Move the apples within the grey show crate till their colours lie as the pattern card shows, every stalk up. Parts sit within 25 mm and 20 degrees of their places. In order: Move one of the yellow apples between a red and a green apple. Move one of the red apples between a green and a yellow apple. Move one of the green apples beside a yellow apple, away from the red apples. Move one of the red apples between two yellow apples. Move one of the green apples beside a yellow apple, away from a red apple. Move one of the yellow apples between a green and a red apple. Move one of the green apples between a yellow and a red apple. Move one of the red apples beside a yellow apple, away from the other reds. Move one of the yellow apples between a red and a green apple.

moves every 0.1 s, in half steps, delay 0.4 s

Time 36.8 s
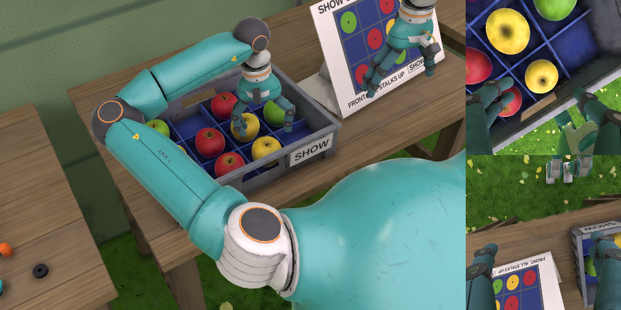C547 R579656446499600500406499467126t500425646i512574647m488574647e649624450 L510682442510599499598490485084t500551645i512450647m488450647e442639403

L500558500t500498500i500505500m500505500
L500542500i500505500m500505500
L500524500t500499500i500505500m500505500
L502510499t500497500i500505500m500505500
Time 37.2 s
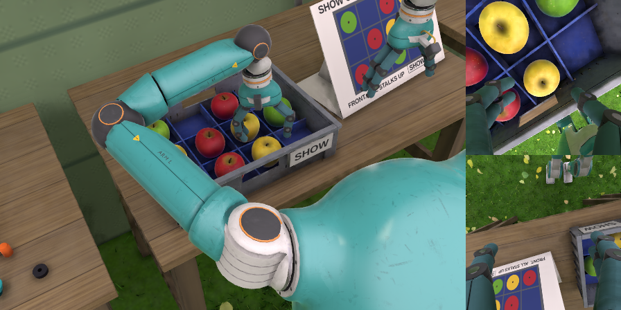C547 R579656446499600500406499467126t500425646i512574647m488574647e649624450 L510689441510599499598490485075t500546645i512454647m488454647e441644403

Lt500495500i500505500m500505500
Lt500495500i500505500m500505500
Lt500498500i500502500m500502500
Lt500493499i500505499m500506499
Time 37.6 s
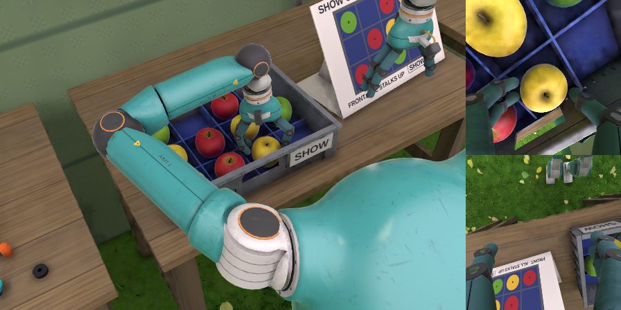C547 R579656446499600500406499467126t500425646i512574647m488574647e649624450 L510697441510599499598490485069t500545645i512459647m488459647e441647403

Lt500487499i500509499m500509499
L500498500t500486498i500510498m500510498
L500482500t500485498i500512499m500512499
L498458501
L500430500
L500414506500498500500e511450500
L500422532500478500500
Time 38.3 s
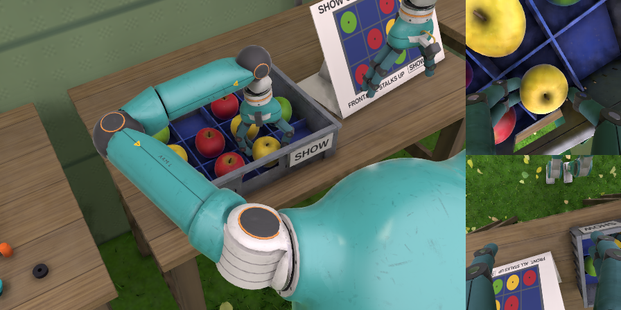C547 R579656446499600500406499467126t500425646i512574647m488574647e649625450 L510697441510599499598490485063t500541645i512462646m488461646e441647403

L496440562500454500500
L496462592500430500500
L496480614500414500500
L497492622500408500500
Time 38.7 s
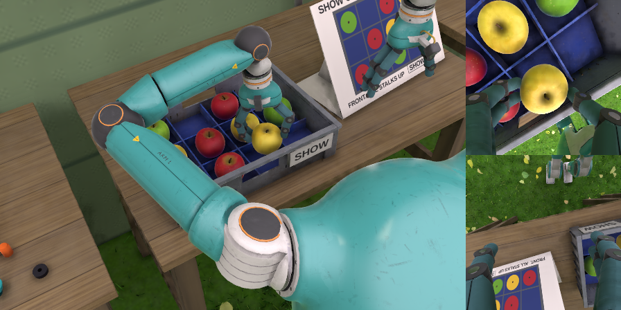C547 R579656446499600500406499467126t500425646i512574647m488574647e649625450 L510682443510599499599490488062t500541645i512462647m488462647e443638403

L497500622500408500500
L496508620501408502500
L496514615501412502500
L499532595503428501500
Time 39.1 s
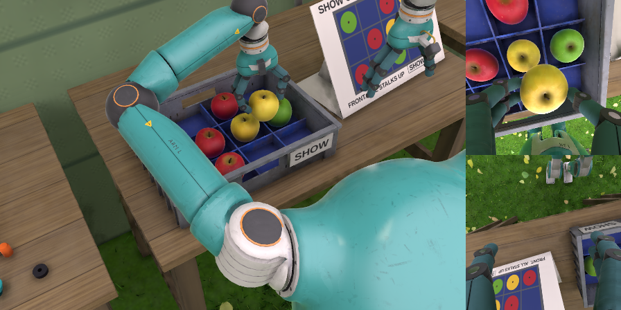C547 R579656446499600500406499467126t500425646i512574647m488574647e649625450 L509675464510599504590490542062t500541645i512462647m488462647e454634411

L500546571503446501500
L497536540501470502500
L499514513503490501500
hold
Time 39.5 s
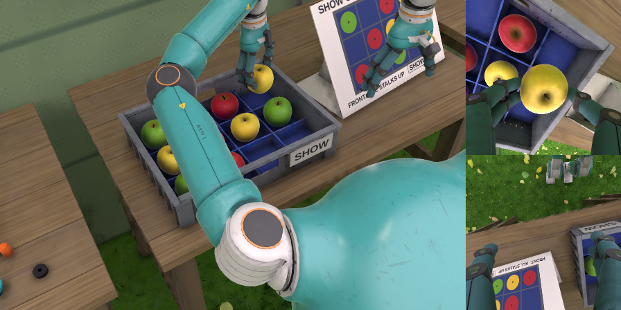C547 R579656446499600500406499467126t500425646i512574647m488574647e649625450 L509676490505600508545490589062t500541645i512462647m488462647e472635421

hold
L499528503
L496554506
L497564503
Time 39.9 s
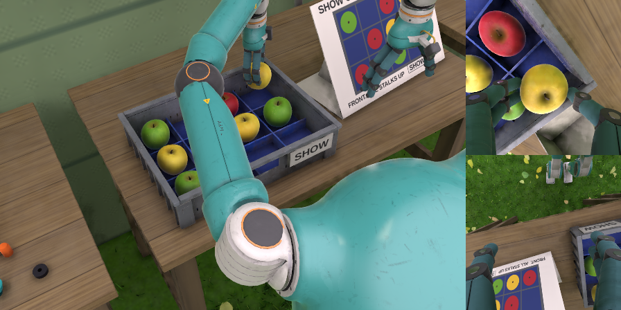C547 R579656446499600500406499467126t500425646i512574647m488574647e649625450 L508682497503599510528490596062t500541645i512462647m488462647e477637423

L500554500
L500540500
L500522500
hold
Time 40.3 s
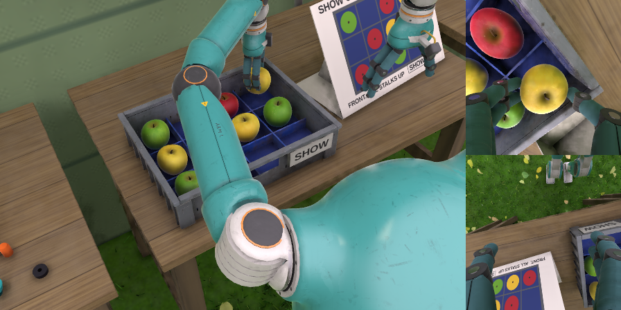C547 R579656446499600500406499467126t500425646i512574647m488574647e649625450 L508690498503599510528489595062t500541645i512462647m488462647e475642424

hold
L500506500t500489499i500508499m500509499
Lt500496500i500503500m500503500
Lt500501500i500499500m500499500
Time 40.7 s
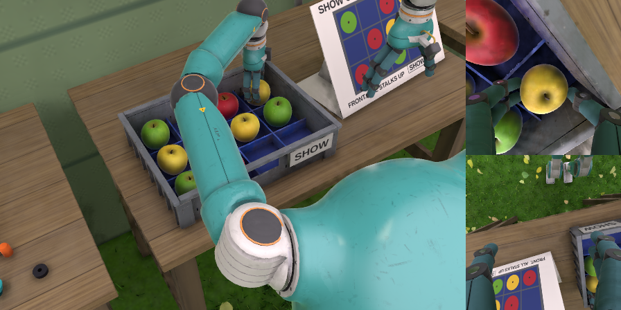C547 R579656446499600500406499467126t500425646i512574647m488574647e649625450 L508697498503599511528489595062t500541645i512462647m488462647e474645424

L500502500t500502500i500498500m500498500
L500488500t500503500i500497500m500497500
L500468500t500504500i500496500m500496500
L500438500t500508500i500489500m500490500
L499418496500504500500t500506500
L489424477500524500500
L475446454500550500500
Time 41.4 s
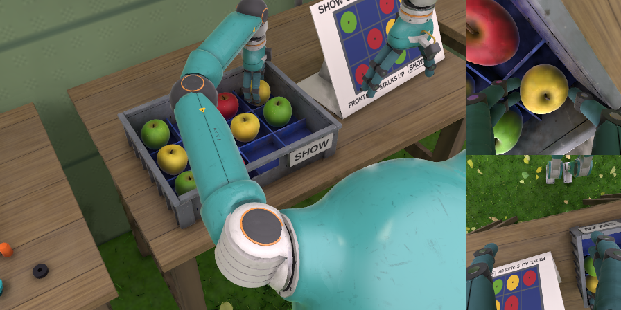C547 R579656446499600500406499467126t500425646i512574647m488574647e649625450 L508695498503599510528489595068t500545646i512460647m488459647e475643424

L461468434500576500500
L453482420500592500500
L451490410497598499500e410502445
L451496410497602499500e417504443
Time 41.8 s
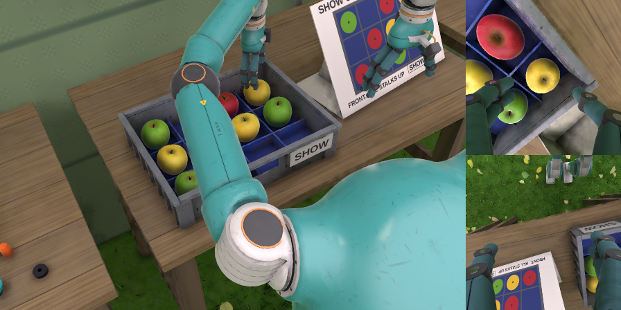C547 R580656446499600500406499467126t500425646i512574647m488574647e649625450 L506680494504599510540489591084t500551646i512450647m488450647e470636421

L452500411499602498500e427510445
L452502411500602500500e435508444
L452502411498600501500e441512444
L453500409497600499500e447510443
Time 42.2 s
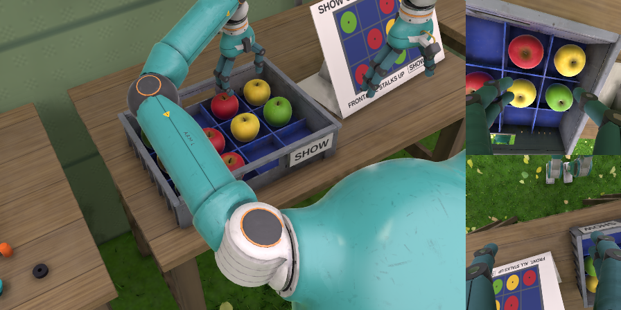C547 R579656446499600500406499467126t500425646i512574647m488574647e649625450 L497676476509599505589490545084t500551646i512450647m488450647e451636409

L454500411497600499500
L455498413498602501500e457494435
L454500411498600501500e463486433
L454500411497600499500e463494429
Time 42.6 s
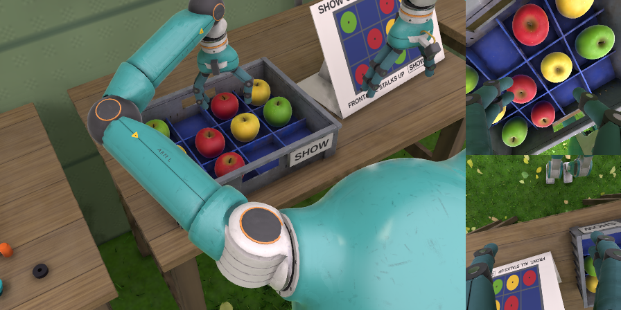C547 R579656446499600500406499467126t500425646i512574647m488574647e649625450 L486677456510600498595490471084t500551646i512450647m488450647e437638396

L454506411497600499500e463504424
L455514414498598501500e470502424
L464524430498580501500
L474532450498558501500
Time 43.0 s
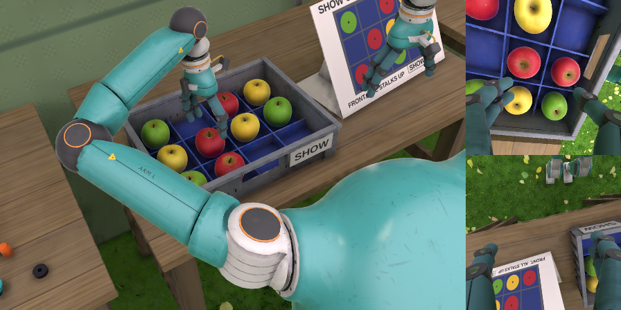C547 R579656446499600500406499467126t500425646i512574647m488574647e649625450 L476676437505600492549491413084t500551646i512450647m488450647e428637381

L485522474498532501500
hold
hold
hold
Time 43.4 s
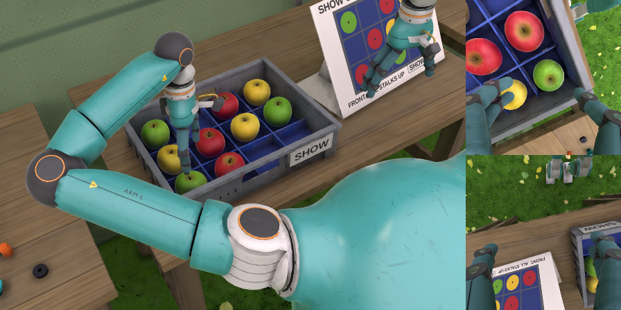C547 R579656446499600500406499467126t500425646i512574647m488574647e649625450 L467681420499600490486490401084t500551646i512450647m488450647e422638366

L507526502499504498500t500494500i500504500m500504500
L512552504499510498500
L508562503500508500500i500504500m500504500
L503556501i500505500m500504500
